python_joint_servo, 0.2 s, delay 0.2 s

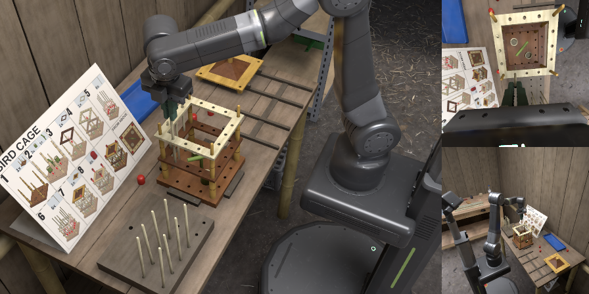R joints -35 28 77 -1 76 -54, 499 226 252, 0 -2 -100, -100 0 0, 6. Torso joints 466. Base. Camera 10 929 1081, 30 -60 -75, -89 -45 0
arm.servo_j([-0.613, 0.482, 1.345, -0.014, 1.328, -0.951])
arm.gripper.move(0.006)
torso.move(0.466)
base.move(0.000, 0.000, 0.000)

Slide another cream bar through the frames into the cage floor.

arm.servo_j([-0.612, 0.537, 1.428, -0.014, 1.188, -0.950])
arm.gripper.move(0.000)
